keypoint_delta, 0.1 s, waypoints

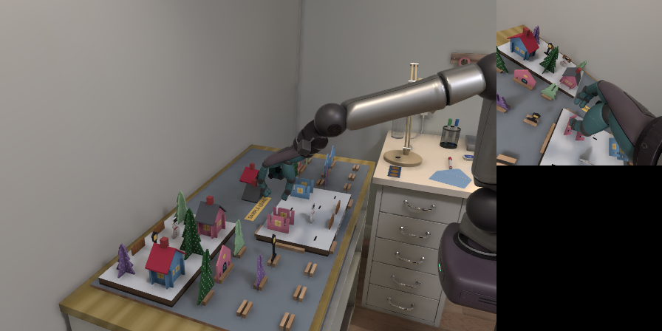R 68 461 901, -4 100 1, -91 -4 42, 31, tips 15 24 125, 24 70 125, 6 70 125, -10 40 66, -21 39 59. Base. Camera 631, 0 39 92, 100 0 0

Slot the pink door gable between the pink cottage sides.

R465502464487500502496498499t500500500i500500500m499500500r500500500l500500500 B500500500
